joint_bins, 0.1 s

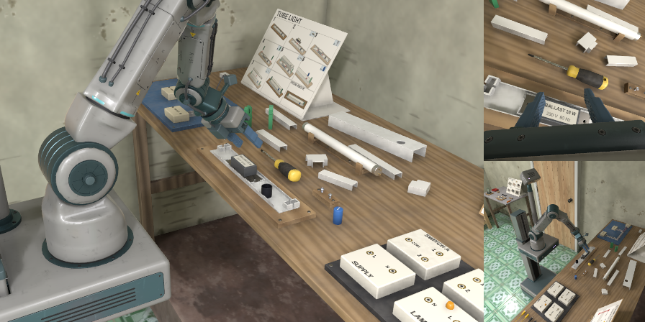R joints -1 34 40 127 71 -43 105, 533 218 939, 66 -3 -75, 28 -92 28, 59. Torso joints 536. Base. Camera -136 -902 1528, 45 78 -44, 87 -50 1

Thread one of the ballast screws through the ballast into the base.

130 126 126 122 150 137 81 71 128 128 128 128
